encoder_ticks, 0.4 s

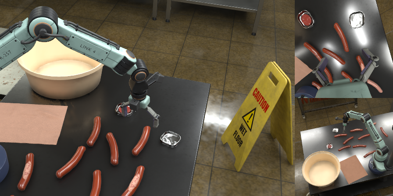R joints 68 47 1 83 -10 45 -47, 218 -425 122, 16 -3 -99, -23 -97 -1, 92. Camera -684 -618 906, 78 15 -60, 23 -97 5
2818,2578,2057,2990,1934,2560,1519,92

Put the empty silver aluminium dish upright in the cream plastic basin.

2832,2795,2109,2672,1945,2600,1608,92
